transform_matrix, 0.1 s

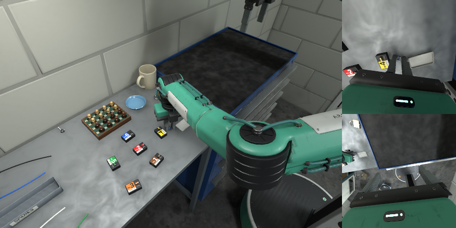R 568 108 1243, 0 0 -100, 0 -100 0, 110. L 626 459 914, 1 -1 -100, -48 -88 0, 16. Camera 260 849 1545, 47 -51 -72, -72 -70 3
right matrix: 1.000 0.000 -0.002 0.568 0.000 -1.000 -0.002 0.108 -0.002 0.002 -1.000 1.243; gripper: 0.110
left matrix: 0.879 -0.477 0.007 0.626 -0.477 -0.879 -0.006 0.459 0.009 0.002 -1.000 0.914; gripper: 0.016

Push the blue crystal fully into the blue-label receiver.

right matrix: 1.000 0.000 -0.001 0.568 0.000 -1.000 -0.001 0.108 -0.001 0.001 -1.000 1.242
left matrix: 0.879 -0.477 0.007 0.626 -0.477 -0.879 -0.006 0.459 0.009 0.002 -1.000 0.911
